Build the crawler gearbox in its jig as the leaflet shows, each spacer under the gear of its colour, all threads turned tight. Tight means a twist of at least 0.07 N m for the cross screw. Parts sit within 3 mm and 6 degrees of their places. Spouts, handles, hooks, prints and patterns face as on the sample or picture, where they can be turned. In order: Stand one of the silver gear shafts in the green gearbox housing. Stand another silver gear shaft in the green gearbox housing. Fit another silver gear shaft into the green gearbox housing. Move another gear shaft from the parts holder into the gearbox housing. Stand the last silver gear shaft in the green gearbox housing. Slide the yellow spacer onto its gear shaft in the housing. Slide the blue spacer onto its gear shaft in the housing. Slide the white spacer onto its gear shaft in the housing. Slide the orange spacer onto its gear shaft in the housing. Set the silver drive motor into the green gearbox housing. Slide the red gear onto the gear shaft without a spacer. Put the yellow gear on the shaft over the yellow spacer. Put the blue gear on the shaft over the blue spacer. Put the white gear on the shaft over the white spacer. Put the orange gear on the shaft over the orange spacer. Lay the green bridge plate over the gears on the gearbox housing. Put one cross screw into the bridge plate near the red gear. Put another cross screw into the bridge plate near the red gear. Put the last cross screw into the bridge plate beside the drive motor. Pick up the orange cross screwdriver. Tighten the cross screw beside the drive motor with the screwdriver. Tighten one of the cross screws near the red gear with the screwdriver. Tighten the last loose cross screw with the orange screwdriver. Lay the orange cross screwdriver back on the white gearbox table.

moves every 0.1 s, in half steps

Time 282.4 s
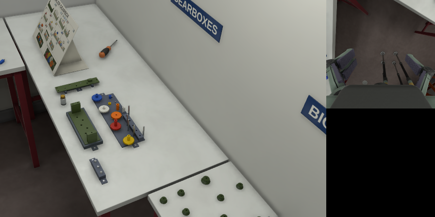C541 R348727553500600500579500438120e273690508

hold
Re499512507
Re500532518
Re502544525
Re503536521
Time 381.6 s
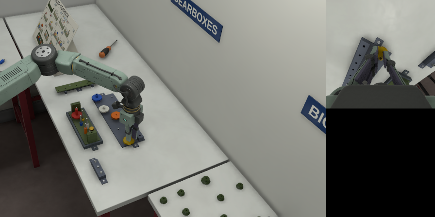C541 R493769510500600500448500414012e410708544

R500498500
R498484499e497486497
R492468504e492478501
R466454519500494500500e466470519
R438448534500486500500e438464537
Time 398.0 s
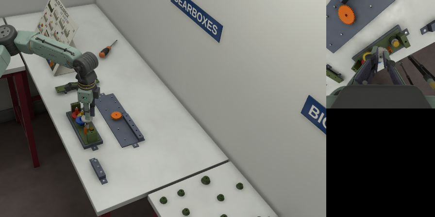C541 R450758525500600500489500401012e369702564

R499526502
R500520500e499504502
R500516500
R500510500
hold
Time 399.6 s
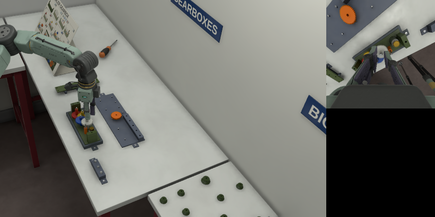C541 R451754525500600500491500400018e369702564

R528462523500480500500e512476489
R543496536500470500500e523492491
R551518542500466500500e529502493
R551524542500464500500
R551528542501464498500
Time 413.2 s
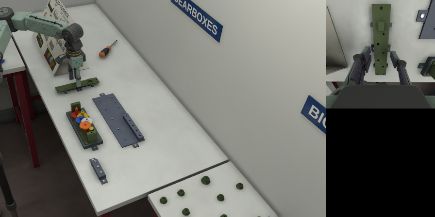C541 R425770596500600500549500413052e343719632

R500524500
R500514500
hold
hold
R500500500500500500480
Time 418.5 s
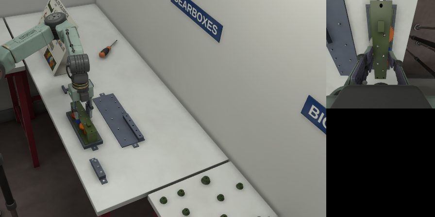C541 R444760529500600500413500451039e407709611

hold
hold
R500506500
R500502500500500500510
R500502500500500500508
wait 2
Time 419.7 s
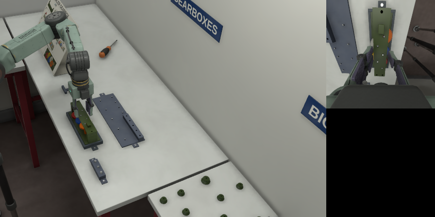C541 R445755526500600500415500448037e410706608

R537480406500468500500e566464422
R541496398500464500500e566470412
R541512398498466499500e560486412
R542520397498466499500e557494407
R542528397498464499500e552500407
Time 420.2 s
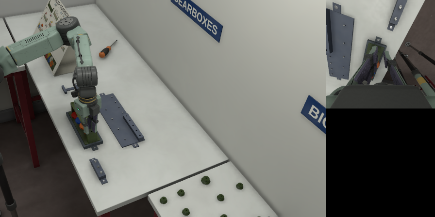C541 R455754499499600500435500424016e427700584

R540536403498466499500e545508410
R534546416498470499500e537516419
R529550431498476499500
R519544456498484499500
R508532481
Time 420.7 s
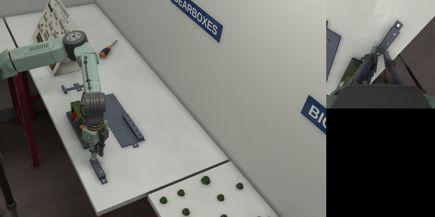C541 R464765479499600500455500411016e436704565

R503518497
hold
hold
R500500500
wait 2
R500508500
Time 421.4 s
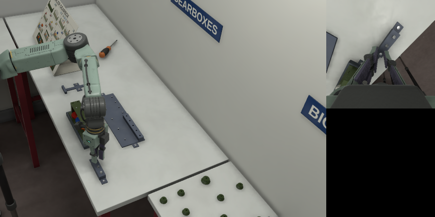C541 R464767478500600500455500410016e436705565

R500516500
R500518500
R500514500
hold
hold
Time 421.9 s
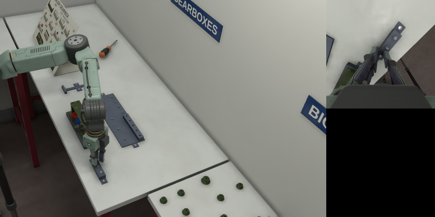C541 R464771478500600500455500411016e436707565

R502500501501500498491
hold
hold
hold
hold
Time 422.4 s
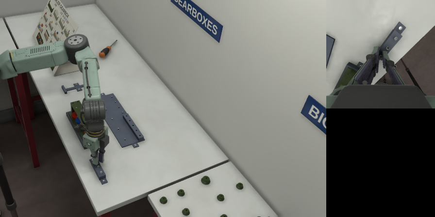C541 R464771479500600500455500411008e436707565

hold
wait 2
R499486502
R496468507e494480508
R484452531500498500500e484470531
R472444558e472464558
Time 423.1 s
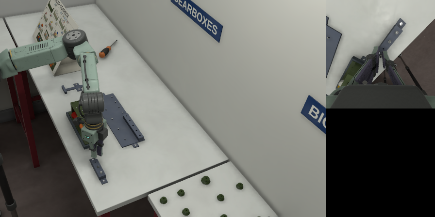C541 R462763483501600500456500410008e435703567

R464448577499496502500
R458454590
R456466593502496501500
R456472593502496501500e444484586
R455476598502496501500e434484588
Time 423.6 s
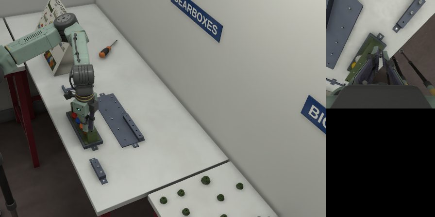C541 R451753507501600500459500409008e423698590

R454480602e428494589
R453486599502496501500e425506586
R453490599e419508581
R453496599500496503500e412512577
R453502596500496503500
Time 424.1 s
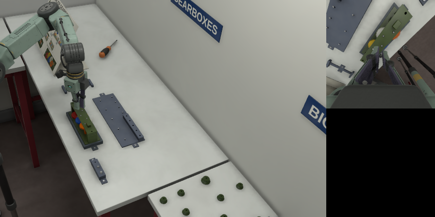C541 R438750533500600499462500407008e401698612

R459512586
R465522575502498501500
R477526549
R489524522
R498514506
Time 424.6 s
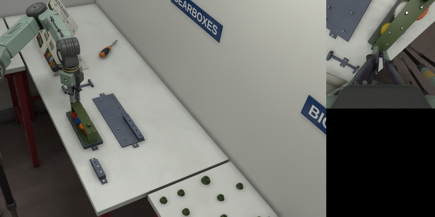C541 R432755546500600500463500407008e385705623

R500506503500498500500
hold
hold
R501502498
R503506500
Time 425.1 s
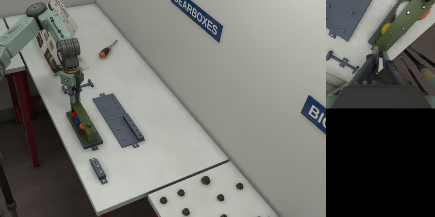C541 R432756547500600500464500407008e385706623

R502508501
R502508501
R500510500
R500510500
hold
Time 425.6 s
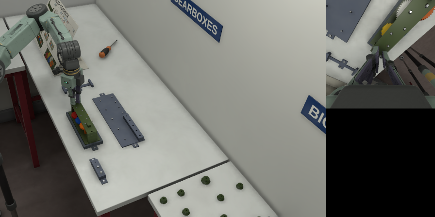C541 R432758547500600500464500407008e385707624

hold
hold
R500502500500530500500e501500498
R500502497500558500500
R500502497501572498500
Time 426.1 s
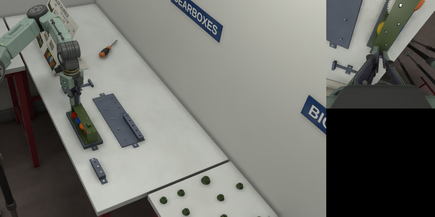C541 R432758546500600500441500419008e385708624

R498502499501572498500
R498502499500572500500
R498502499500568500508e504508498
R500502500500544500500
hold
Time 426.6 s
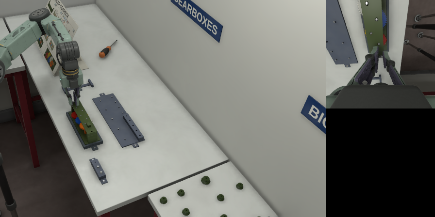C541 R431758546500600500409500459015e387712623

hold
R498498499
R498484499e500486497
R502472494e505476494
R516466469500492500500e535468477
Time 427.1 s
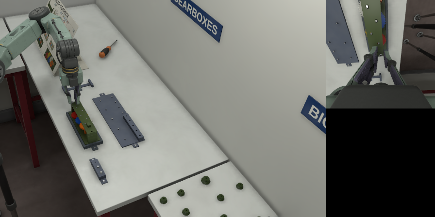C541 R432755545500600500409500459016e387710623

R531468438500484500500e564458457
R541478417500478500500
R545490409500476500500
R544500407500474500500
R543506408500474500500
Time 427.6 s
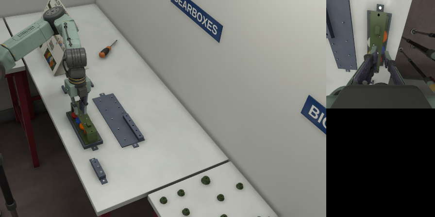C541 R443751522499600501420500440016e408700607

R544508407498474499500e569482424
R546510408498476499500e561480421
R546514408500476497500
R546518408500474497500
R545522410498476499500
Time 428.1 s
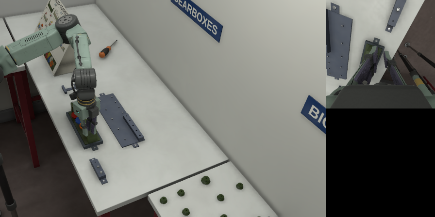C541 R455755497499600501436500423016e425696585

R545524412498476499500
R543528411498476499500e539508413
R542534413498476499500e534510413
R537536424498480499500e526518428
R530540439498482499500e520522441
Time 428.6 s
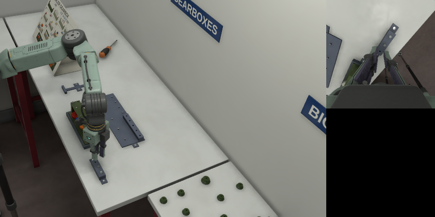C541 R465763475499600500452500412016e435700562

R520534464
R509526484498496499500
R504514495
hold
hold
hold
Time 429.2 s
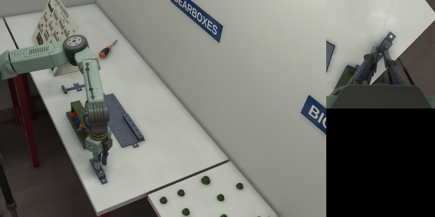C541 R467767472500600500455500410016e437703557

R502508501
R502516501
R500518500
R500514500
hold
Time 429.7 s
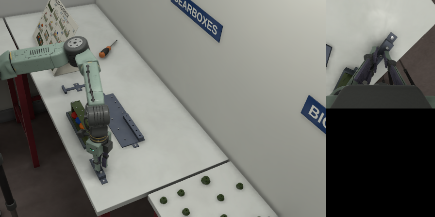C541 R468771472500600500455500411016e438705557

hold
R500500500501498498491
hold
R500500500500500500500
hold
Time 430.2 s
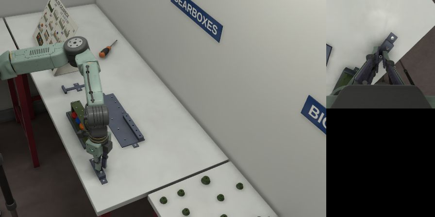C541 R468771472500600500456500410008e438705557

hold
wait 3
R500486500
R498468506500498500500
R488450529500492500500e487468528
R478446557500486500500e477460556
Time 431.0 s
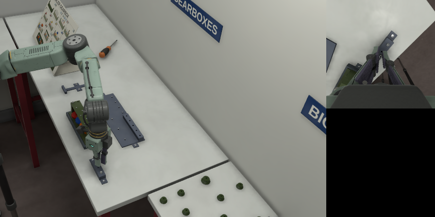C541 R467765474500600500458500409008e436702560

R470448579500480500500e468464578
R465460588500478500500e462470586
R463468594502476501500e454470589
R460472597500476503500e448476590
R460476597500476503500e445486587
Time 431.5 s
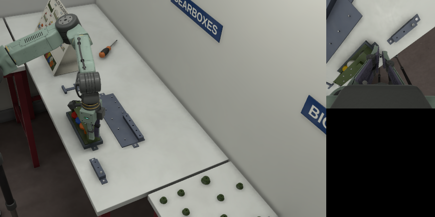C541 R457754498501600500477500403008e425693582

R460480600502474501500e448516590
R462484598502474501500e445524587
R463488600502474501500e432512587
R463490600502474501500e423500579
R462494598502476501500e417502574
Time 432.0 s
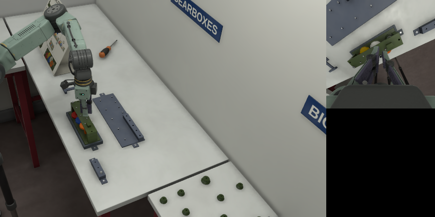C541 R447750524501600500500500400008e408695605

R459500602500474503500e408504572
R462508598500474503500
R465518588502478501500
R471526572502482501500
R484526544500488500500
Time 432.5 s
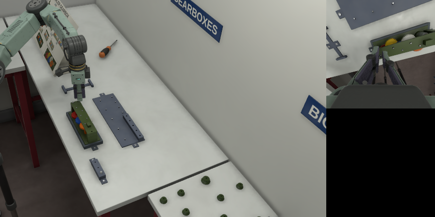C541 R438753548500600500521500402008e386699621

R492524522
R498514506
R500504500502500501500
hold
R500500500
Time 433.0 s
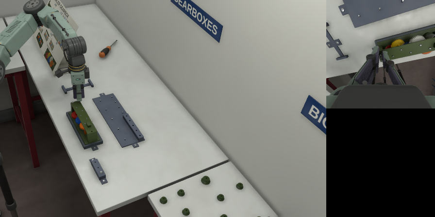C541 R437756550500600500524500403008e383701623

hold
R500502500
R500504500
R502508501
R502510501
R500510500
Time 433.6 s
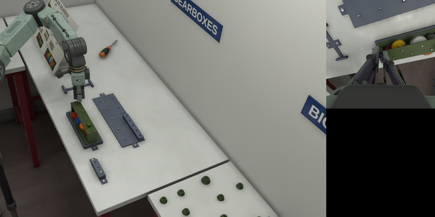C541 R437757551500600500524500403008e383702623

R498510499
R500506500
hold
hold
R501502498500528500500
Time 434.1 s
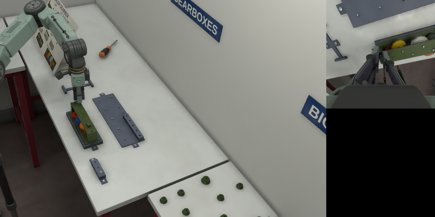C541 R437758550500600500522500402008e383702623

R500502497500558500500e507516501
R500502497500570500500
R500502497500572500500
R500502497500574500500
R500502497500568500508e507518501
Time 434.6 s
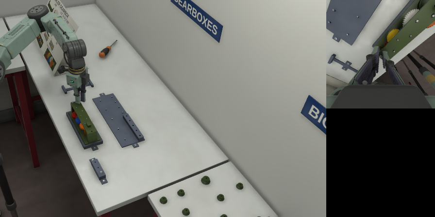C541 R437758549500600500459500409008e386708623

R498502499501544498500
R500502500
hold
R500496500
R500484497
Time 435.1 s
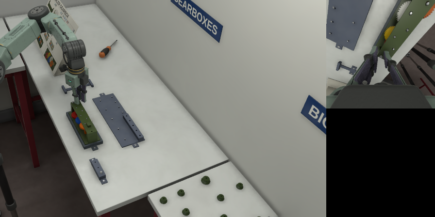C541 R437758549500600500448500414016e386709623

R503472490
R518468460
R530470426499498502500
R539484407
R541494401500496500500e588472433
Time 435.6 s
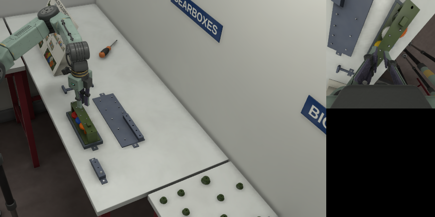C541 R443752533499600500449500414016e400703614

R541502398e584474424
R540504400498498499500
R542508397498498499500
R541510398498496499500
R542516397e563498409
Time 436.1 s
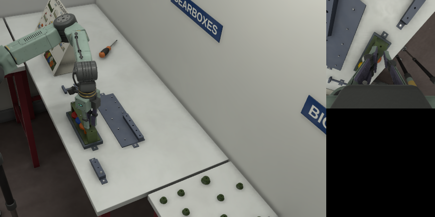C541 R454753506499600500452500412016e421700592

R542516400498496499500e555498410
R541518401e550504406
R541522401498498499500e544512407
R541528401498498499500e538516404
R538530404498496499500
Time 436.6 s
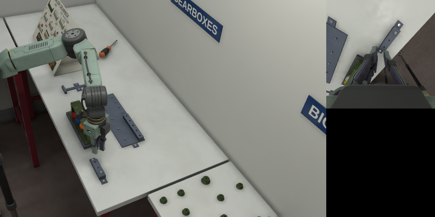C541 R465759479499600500454500411016e434701567

R536534413
R531536429500498497500
R520534454
R511528478
R505516494
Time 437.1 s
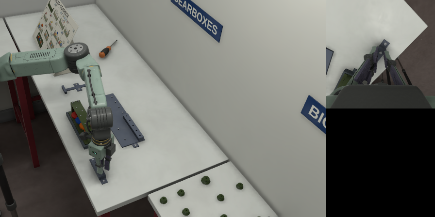C541 R471767466500600501455500411016e439707550

hold
hold
hold
R503508500
R503516500e500500500
R500518500
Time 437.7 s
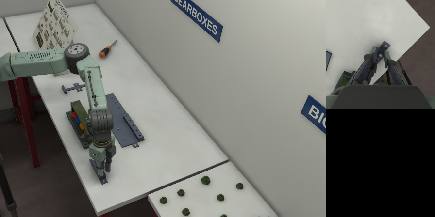C541 R471769465500600500455500410016e439708550

R500512500
R500508500
hold
hold
R500500500500500500491
hold
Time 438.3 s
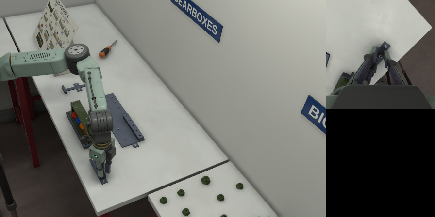C541 R471771465500600500455500410016e439708550

hold
hold
hold
hold
hold
hold
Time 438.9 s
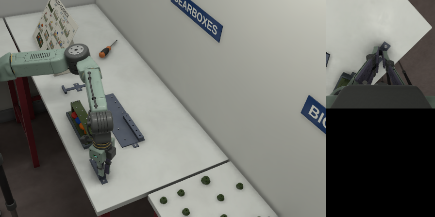C541 R471771465500600500455500411008e439708550

R499484502
R498468506500502500500
R490458531500514500500
R481458554500526500500
R476462569500534500500e482478571
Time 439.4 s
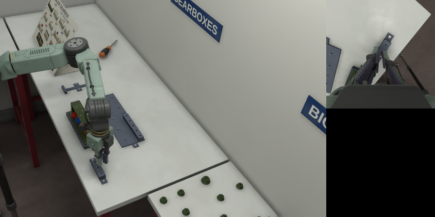C541 R468762473501600500444500417008e438705556

R474468572500536500500e478480576
R472472573500536500500e478490573
R473478576502538501500e475496573
R474482575500538503500e472498571
R472484573500538503500
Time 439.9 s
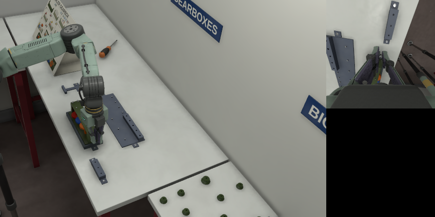C541 R461755493500600499419500441008e431702576

R472490571502536501500
R477496564502532501500
R484504547502522501500
R491510526502514501500
R497508510
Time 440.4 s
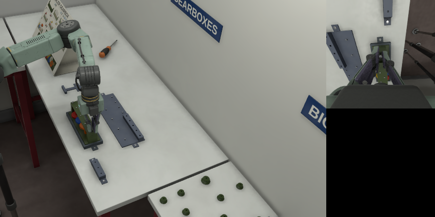C541 R456756505500600500408500460008e425705589

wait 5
R498502499
hold
hold
hold
R503502500
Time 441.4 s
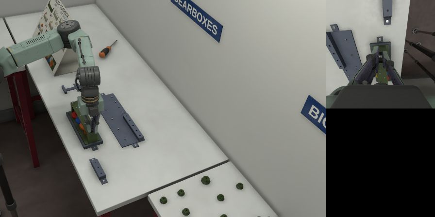C541 R456756505500600500409500460008e425705589

R503504500
R501508498
R500508500
R500510500e499498502
R500510500
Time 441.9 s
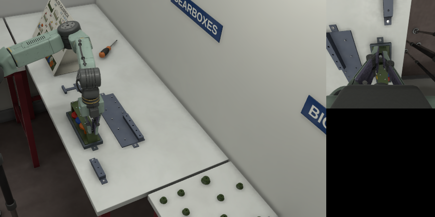C541 R457758505500600500409500460008e425706589

hold
hold
R498502499500530500500
R497502500500558500500
R496502499500570500500e503512500
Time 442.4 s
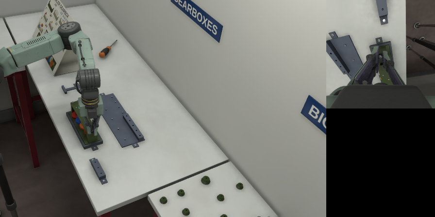C541 R456758505500600500402500479008e425707589

R497502500500572500500
R497502500500572500500
R496502502500568500508
R499502502500542500500e499508504
hold
